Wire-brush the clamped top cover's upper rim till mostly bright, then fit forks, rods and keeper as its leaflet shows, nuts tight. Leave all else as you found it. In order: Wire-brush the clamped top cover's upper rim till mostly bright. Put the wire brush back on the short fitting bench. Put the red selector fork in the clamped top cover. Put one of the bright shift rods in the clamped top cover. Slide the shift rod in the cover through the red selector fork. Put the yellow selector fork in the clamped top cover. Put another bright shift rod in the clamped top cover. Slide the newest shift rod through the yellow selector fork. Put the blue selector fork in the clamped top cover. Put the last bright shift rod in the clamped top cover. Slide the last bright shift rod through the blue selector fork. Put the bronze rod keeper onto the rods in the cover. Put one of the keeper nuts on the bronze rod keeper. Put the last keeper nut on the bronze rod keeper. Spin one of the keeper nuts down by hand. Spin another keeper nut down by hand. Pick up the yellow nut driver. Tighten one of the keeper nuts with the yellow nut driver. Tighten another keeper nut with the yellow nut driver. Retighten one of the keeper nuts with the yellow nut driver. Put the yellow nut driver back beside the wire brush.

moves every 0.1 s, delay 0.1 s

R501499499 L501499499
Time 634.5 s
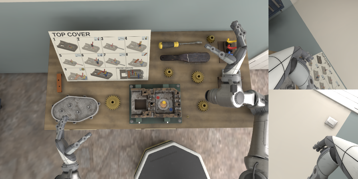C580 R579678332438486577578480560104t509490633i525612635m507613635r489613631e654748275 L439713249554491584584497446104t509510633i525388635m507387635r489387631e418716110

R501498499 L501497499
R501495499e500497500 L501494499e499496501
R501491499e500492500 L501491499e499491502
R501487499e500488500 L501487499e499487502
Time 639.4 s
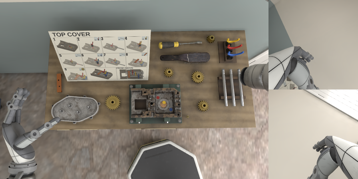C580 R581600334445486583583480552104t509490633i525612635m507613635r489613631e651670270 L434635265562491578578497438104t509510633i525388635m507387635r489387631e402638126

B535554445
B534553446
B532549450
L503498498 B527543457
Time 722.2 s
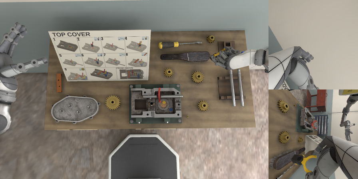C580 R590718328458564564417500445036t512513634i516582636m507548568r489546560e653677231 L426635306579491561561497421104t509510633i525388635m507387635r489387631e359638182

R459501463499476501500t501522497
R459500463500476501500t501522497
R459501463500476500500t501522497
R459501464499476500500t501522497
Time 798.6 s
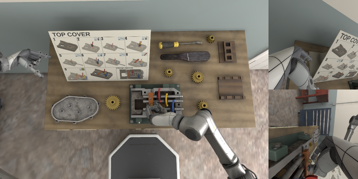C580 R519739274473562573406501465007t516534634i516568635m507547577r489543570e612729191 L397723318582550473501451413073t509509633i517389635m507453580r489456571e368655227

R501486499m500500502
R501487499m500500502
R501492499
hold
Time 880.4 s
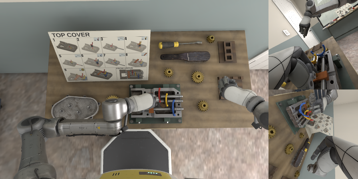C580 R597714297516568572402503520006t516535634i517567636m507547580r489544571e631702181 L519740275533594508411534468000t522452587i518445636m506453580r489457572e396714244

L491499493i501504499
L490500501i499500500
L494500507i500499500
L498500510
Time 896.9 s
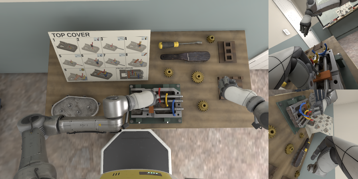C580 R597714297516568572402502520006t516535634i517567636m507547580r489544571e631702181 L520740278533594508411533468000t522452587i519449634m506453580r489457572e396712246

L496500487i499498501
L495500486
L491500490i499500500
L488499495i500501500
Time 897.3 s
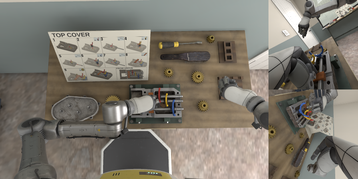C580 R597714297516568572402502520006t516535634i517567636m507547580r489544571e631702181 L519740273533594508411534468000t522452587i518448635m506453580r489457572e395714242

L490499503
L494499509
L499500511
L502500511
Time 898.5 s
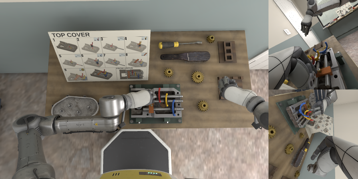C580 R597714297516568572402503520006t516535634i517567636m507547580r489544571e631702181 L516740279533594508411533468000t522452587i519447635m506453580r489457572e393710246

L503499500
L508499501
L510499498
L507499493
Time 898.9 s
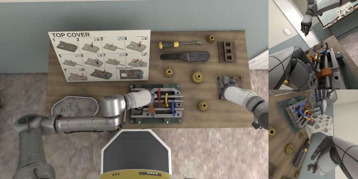C580 R597714297516568572402503520006t516535634i517567636m507547580r489544571e631702181 L518740279533594508411534468000t522452587i519449634m506453580r489457572e395711247

L501499488
L496499487
L495500486
L497500486
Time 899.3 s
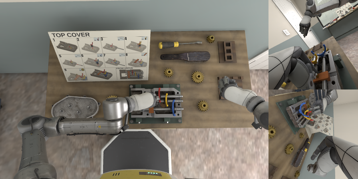C580 R597714297516568572402502520006t516535634i517567636m507547580r489544571e631702181 L520740277533594508411534468000t522452587i519448635m506453580r489457572e396713245

L495500488i500503499
L490499493i500503499
L488500499i500501500
L492499506
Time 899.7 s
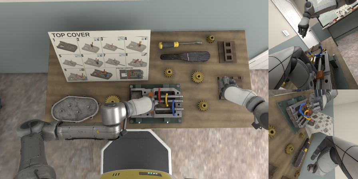C580 R597714297516568572402502520006t516535634i517567636m507547580r489544571e631702181 L518740272533594508411533468000t522452587i518448635m506453580r489457572e394714241

L497499510
L501499511
L503500512e502493514
L502499513i499496501e502493514
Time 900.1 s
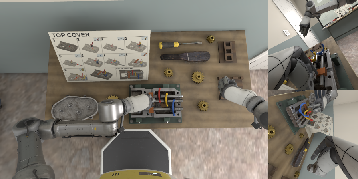C580 R596714297516568572402503520006t516535634i517567636m507547580r489544571e631702181 L516740274533594508411533468000t522452587i519452633m506453580r489457572e392712243

L502500511i498491503
Li499493502
L500499500i500498501
Li500498501
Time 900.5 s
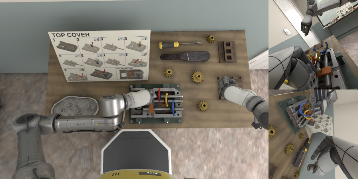C580 R597714298516568572402503520006t516535634i517567636m507547580r489544571e631702181 L517740279533594508411533468000t522453587i519450634m506453580r489457572e393710247

hold
hold
hold
Rt499495501i500507501m500500504
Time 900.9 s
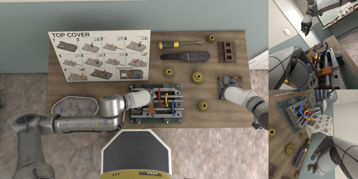C580 R597714297516568572402503520006t516535634i517567636m507547580r489544571e631702181 L516740279533594508411534468000t522452587i519449634m506453580r489457572e393710247

Rt497482503i501520503m499504523
Rt495467501i503533502m498528546
Rt494463497i507535498m499553547
Rt496473496i506524496m501554528
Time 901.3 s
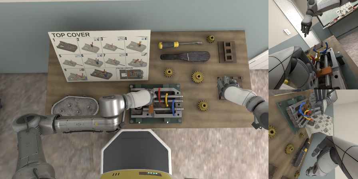C580 R597714297516568572402503520037t513517637i518588639m505553607r489544571e631702181 L517740279533594508411533468000t522452587i519449634m506453580r489457572e393710247

Ri506512497m502538508
Rm502518501
Rm501508500
R498500500501499499500t500503501i500501500m500497500 L499497499
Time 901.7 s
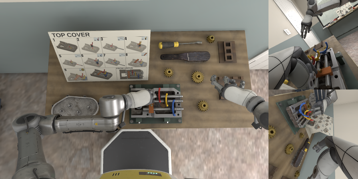C580 R597714297516568572402503520104t509490633i525610636m507610636r489544571e631702181 L517740279533594508411533468000t522452587i519449634m506453580r489457572e393710247

R495502503503495494500t501507501i500497500m500492500 L497486500
R491505507507489488500t502510501i500493500m500489500 L491475501
R488507510510484483500t502510500i500491500m500489500 L475474505
R486508513512480480500t501509500i500491500m500489500 L459479509
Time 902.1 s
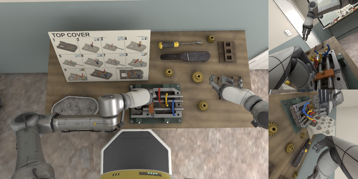C580 R595714298516565574401507515095t510495634i525608636m507606636r489544571e631702182 L516736279533594508411534468000t522452587i519449634m506453580r489457572e391707249

R485508514513479478500t501508500i500490500m500489500 L449483510
R485509513514478478500t502509500i500490500m500489500 L447484511
R487509513513478479500t501509500i500490500m500495500 L448485511
R488509513513479479500t501509500i500491500m500495500 L449486511
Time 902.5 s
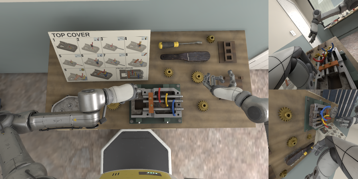C580 R589718306507544590409540488067t512508634i525593636m507590636r489544571e633702188 L496727284533594508411534468000t522452587i519449634m506453580r489457572e373692247

R488508514513479479500t500501500i500499500 L448487511
R488509514513478479500i500499500m500498500 L448486511
R489508514513478479500t500500499i500498500m500499500 L449486511
R490507513513479479500i500499500m500499500 L451487510
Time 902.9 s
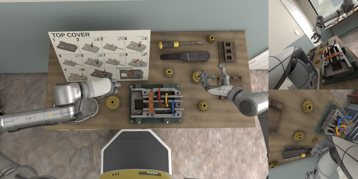C580 R583722312489526596432568473057t512514634i525588636m507585636r489544571e635701194 L475721289533594508411534469000t522452587i519449634m506453580r489457572e357668241

R492506510510483484500t500505499i500498499m500497499r500500498 L461489508
R495504507506488489500t500502501m500500499r500500501 L473492506
R496502505504491492500t500503500i500498499m500499499r501500500 L481494504
R496501505505492492500t500500501i500500501m500501500r500500501 L482495503
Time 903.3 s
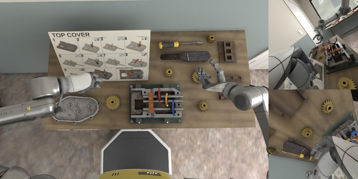C580 R579724317470517594457586471051t513517634i525585635m507583635r489544570e636699200 L458717293533594508411534468000t522452587i519449634m506453580r489457572e351644238

R496502505505492492500i500500501e501499505 L481495504e505459509
R495504508507488489500t500499500m500501501e500499513 L478494505e502471502
R492505512510482484500 L478493504e497491490
R490507514512478480500 L485494500e495501488
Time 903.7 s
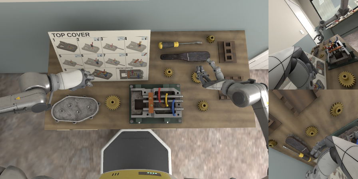C580 R577725320459514590473593473051t513517634i525584636m507584635r489544571e636698204 L450715295533594509412534468000t522452587i519449634m506453580r489457572e352629239

R489505514512477479500
R490505515512477479500 L499499499
R490506516512477480500
R490505516512477480500
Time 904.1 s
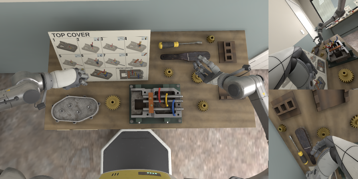C580 R572728325439514578504599485051t513517634i525584636m507585636r489544571e637695214 L446714295533594508411534468000t522452587i519449634m506453580r489457572e351629236

R490504515512477479500
R490504514512477479500
R489504515511477479500
R489504515511477479500
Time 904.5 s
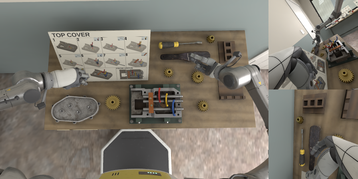C580 R566731332420525554537592512051t513517634i525584636m507585636r489544571e637692225 L446714296533594508411534468000t522452587i519449634m506453580r489457572e351629236

R489503515511477479500
R488503515511477479500
R488503515511477479500
R487503515510477479500
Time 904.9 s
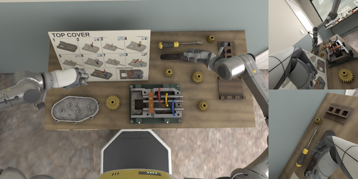C580 R561734338415543531553574542051t513517634i525584636m507585636r489544571e635689236 L446714296533594508411533468000t522452587i519449634m506453580r489457572e351629236

R487502514510477479500
R487502514509477479500e487494529
R486503514509476478500
R486503514509477478500
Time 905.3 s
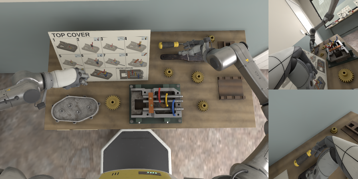C580 R556736343425565511553549569051t513517634i525584636m507585636r489544571e631685248 L446714296533594508411534468000t522452587i519449634m506453580r489457572e351629236

R486502514509477478500
R485503513508477478500
R485503512508477477500
R485503512508477477500
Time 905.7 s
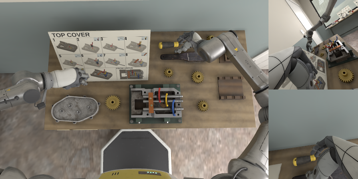C580 R551739349447585498537525590051t513517634i525584636m507585636r489544571e625681260 L446714296533594508411534468000t522452587i519449634m506453580r489457572e351629236

R485503512508477477500
R485504512507478477500
R485505511507479477500
R488510509506483481500
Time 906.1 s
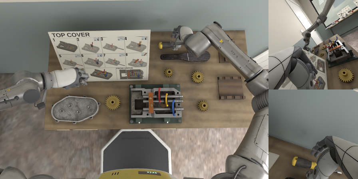C580 R547741354476597496513508599051t513517634i525584636m507585636r489544571e617676271 L446714296533594508411534468000t522452587i519449634m506453580r489457572e351629235

R492517505504488488500
R496515501502494494500
R500507500
R501501499500500500500
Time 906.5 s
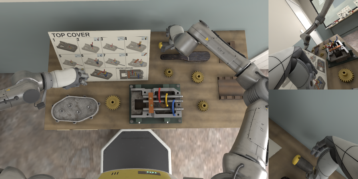C580 R543748358500600500492500600051t513517634i525584636m507585636r489544571e610676276 L445714296533594508411534468000t522452587i519449634m506453580r489457572e351629235

hold
hold
hold
hold
L503499498
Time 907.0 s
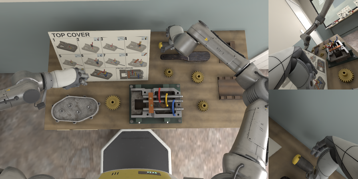C580 R543748358500600500491500600051t513517634i525584636m507585636r489544571e610676276 L446714296533594508411534468000t522452587i519449634m506453580r489457572e351629235

hold
hold
hold
R500506498
R499512498
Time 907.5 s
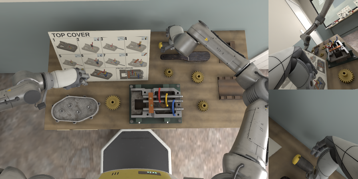C580 R543748358500600500491500600051t513517634i525584636m507585636r489544571e610676276 L446714295533594508411534469000t522452587i519449634m506453580r489457572e351629236

R499515498 L501499499
R501513499
R501512499e495510498
R501510499
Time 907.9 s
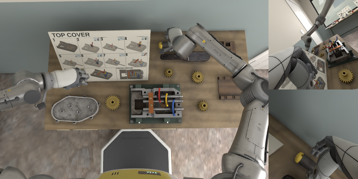C580 R543754357500600500491500600051t513517634i525584636m507585636r489544571e608679276 L446714295533594508411534468000t522452587i519449634m506453580r489457572e351629236

hold
hold
R500499499
hold
Rt500502500i500497500m500498500
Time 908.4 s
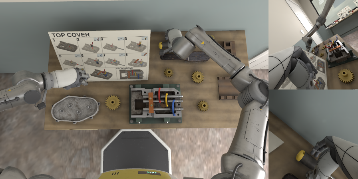C580 R543757357500600500492500600051t513517634i525584636m507585636r489544571e608681275 L446714295533594508411534468000t522452587i519449634m506453580r489457572e351629236

Rt501505500i500494500m500495500
Ri500494500m500495500
Rt501505500i500494500m500495500
Rt501504500i500494500m500495500
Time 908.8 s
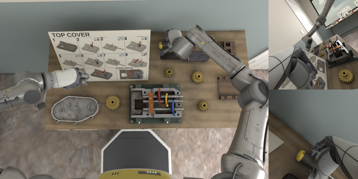C580 R543757357500600500492500600042t514521634i525578636m507580636r489544571e608681275 L446714295533594508411534468000t522452587i519449634m506453580r489457572e351629236

Rt501504500i500493500m500495500
Rt501504500i500493500m500495500
Rt501504500i500493499m500494499
Rt501504500i500498499m500494500
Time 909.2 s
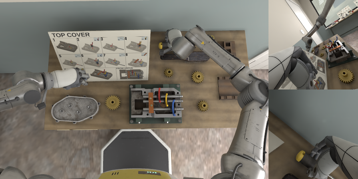C580 R543757358500600500492500600031t514525634i526571636m507574636r489544571e608681275 L446714295533594508411534468000t522452587i519449634m506453580r489457572e351629236

Rt500499500m500495500
Rm500495500
Rt501516496i499491498m500494497r500500499
Rt504533489i498484495m499488494r500500497
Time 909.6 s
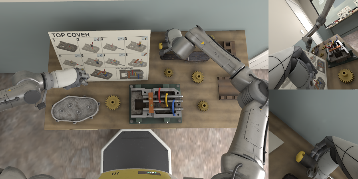C580 R543757358500600500492500600029t514524634i526570635m507568636r489544571e608681275 L446714295533594508411534468000t522452587i519449634m506453580r489457572e351629236

Rt505544482i497480493m499483491
Rt505542483r500500497
Rt505541483i497479492m499482491r500500497
Rt505541483r500500497
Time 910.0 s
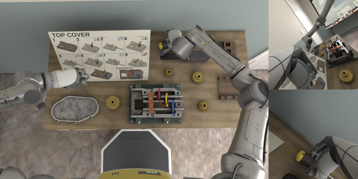C580 R543757357500600500492500600025t515528634i525569635m507569635r489544567e608681275 L446714295533594508411534468000t522452587i519449634m506453580r489457572e351629236

Rt505541483r500501497
Rt505541483r500501497
R500497499t505541483r500501497
R500487499t505541483r500501497
